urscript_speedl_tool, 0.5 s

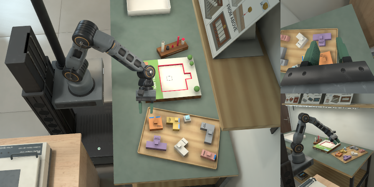R -3 1280 669, -1 57 -82, -100 4 4, 42. Base. Camera 1485, -2 86 51, 100 2 0

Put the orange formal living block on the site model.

speedl(in_tool([-0.167, -0.083, 0.091, 0.11, -0.27, -0.18]), a=5)
rq_move(142)
set_base([0.000, 0.000, 0.000])
